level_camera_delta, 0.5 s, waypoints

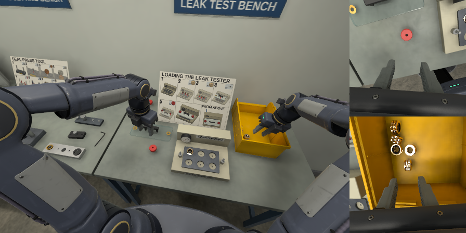R 410 573 424, -18 97 16, 95 21 -21, 35. L -122 495 377, 0 100 0, 86 0 -50, 44. Base. Camera 702, 0 73 68, 100 0 0

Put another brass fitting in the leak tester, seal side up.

R481602517500500499500 L500500500 B500500500
